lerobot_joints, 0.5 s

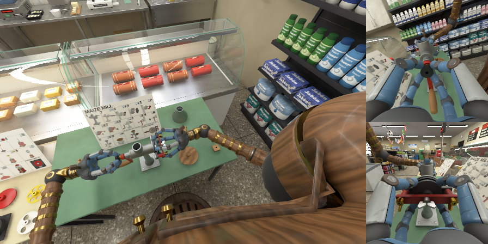R joints 90 38 -124 105 127 -55 36, 458 -3 190, 0 100 0, 71 0 -71, 72, tips 0 -45 178, 46 0 178, 0 47 178, -46 0 178. L joints 107 34 -108 95 -58 89 -157, 457 218 190, 0 -100 0, -87 0 49, 31, tips 0 25 179, 25 0 178, 0 -26 179, -26 -1 179. Torso joints 467. Base. Camera 101 -24 900, 53 -19 -82, -34 -94 0
{"right_j1.pos": 90.5, "right_j2.pos": 38.4, "right_j3.pos": -123.7, "right_j4.pos": 104.8, "right_j5.pos": 127.0, "right_j6.pos": -55.0, "right_j7.pos": 35.7, "right_grip.pos": 37, "right_thumb_x.pos": 0.0, "right_thumb_y.pos": -44.7, "right_thumb_z.pos": 178.2, "right_index_x.pos": 45.6, "right_index_y.pos": 0.1, "right_index_z.pos": 178.1, "right_middle_x.pos": 0.1, "right_middle_y.pos": 47.1, "right_middle_z.pos": 177.9, "right_ring_x.pos": -46.2, "right_ring_y.pos": 0.1, "right_ring_z.pos": 177.9, "left_j1.pos": 107.0, "left_j2.pos": 34.0, "left_j3.pos": -107.7, "left_j4.pos": 95.0, "left_j5.pos": -57.7, "left_j6.pos": 89.4, "left_j7.pos": -156.6, "left_grip.pos": 16, "left_thumb_x.pos": 0.0, "left_thumb_y.pos": 25.2, "left_thumb_z.pos": 178.6, "left_index_x.pos": 25.5, "left_index_y.pos": 0.0, "left_index_z.pos": 178.4, "left_middle_x.pos": 0.1, "left_middle_y.pos": -25.8, "left_middle_z.pos": 178.7, "left_ring_x.pos": -25.6, "left_ring_y.pos": -0.6, "left_ring_z.pos": 178.5, "t1.pos": 467.0, "forward.pos": 0.0, "left.pos": 0.0, "turn_left.pos": 0.0}

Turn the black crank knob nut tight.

{"right_j1.pos": 90.1, "right_j2.pos": 38.4, "right_j3.pos": -123.6, "right_j4.pos": 104.9, "right_j5.pos": 126.8, "right_j6.pos": -54.9, "right_j7.pos": 35.9, "right_grip.pos": 29, "right_thumb_x.pos": -1.0, "right_thumb_y.pos": -24.8, "right_thumb_z.pos": 170.3, "right_index_x.pos": 22.5, "right_index_y.pos": 0.1, "right_index_z.pos": 170.0, "right_middle_x.pos": -1.1, "right_middle_y.pos": 18.0, "right_middle_z.pos": 166.8, "right_ring_x.pos": -17.2, "right_ring_y.pos": 0.2, "right_ring_z.pos": 166.0, "left_j1.pos": 107.0, "left_j2.pos": 34.0, "left_j3.pos": -107.7, "left_j4.pos": 94.9, "left_j5.pos": -57.7, "left_j6.pos": 89.4, "left_j7.pos": -156.7, "left_grip.pos": 20, "left_thumb_x.pos": 0.0, "left_thumb_y.pos": 28.5, "left_thumb_z.pos": 178.6, "left_index_x.pos": 29.7, "left_index_y.pos": 0.0, "left_index_z.pos": 178.5, "left_middle_x.pos": 0.2, "left_middle_y.pos": -29.2, "left_middle_z.pos": 177.8, "left_ring_x.pos": -28.7, "left_ring_y.pos": -0.6, "left_ring_z.pos": 178.5, "t1.pos": 467.0, "forward.pos": 0.0, "left.pos": -0.1, "turn_left.pos": 0.0}
